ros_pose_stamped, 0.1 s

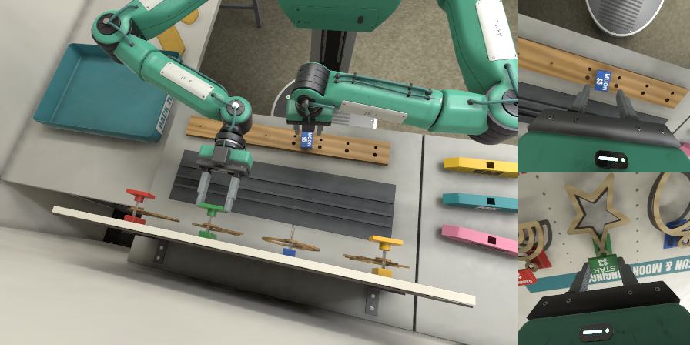R 732 -175 266, 100 1 1, -1 100 0, 51. L 450 -21 96, 0 0 -100, -11 99 0, 50. Base. Camera 823 24 837, -29 -20 -94, -21 97 -14
right_pose: {position: {x: 0.7320, y: -0.1750, z: 0.2659}, orientation: {x: -0.004, y: 0.705, z: 0.001, w: 0.709}}
right_gripper: {position: 0.0507}
left_pose: {position: {x: 0.4495, y: -0.0210, z: 0.0958}, orientation: {x: -0.054, y: 0.999, z: -0.002, w: 0.002}}
left_gripper: {position: 0.0497}
base: {forward: 0.0000, left: 0.0000, turn_left: 0.000}

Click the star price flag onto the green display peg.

right_pose: {position: {x: 0.7467, y: -0.1757, z: 0.2664}, orientation: {x: -0.003, y: 0.703, z: 0.001, w: 0.711}}
right_gripper: {position: 0.0410}
left_pose: {position: {x: 0.4517, y: -0.0208, z: 0.0946}, orientation: {x: -0.054, y: 0.999, z: -0.002, w: 0.000}}
base: {forward: 0.0002, left: 0.0000, turn_left: 0.000}
